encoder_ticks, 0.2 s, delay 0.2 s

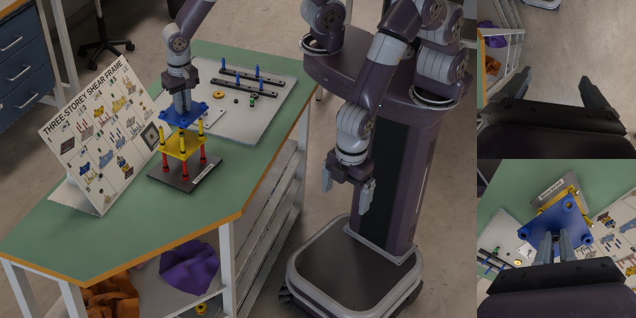R joints 25 30 26 84 0 40 75, 453 -371 1000, 0 0 -100, 99 -17 0, 16. L joints 4 29 11 102 0 38 -4, 462 213 1035, 0 0 -100, 0 100 0, 94. Torso joints 792. Base. Camera 1354 778 2031, -53 -55 -65, -70 71 -2
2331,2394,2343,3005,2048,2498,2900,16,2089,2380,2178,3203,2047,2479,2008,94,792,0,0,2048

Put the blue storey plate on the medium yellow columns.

2309,2447,2335,2957,2050,2497,2919,0,2089,2379,2178,3205,2047,2478,2007,94,792,0,0,2048
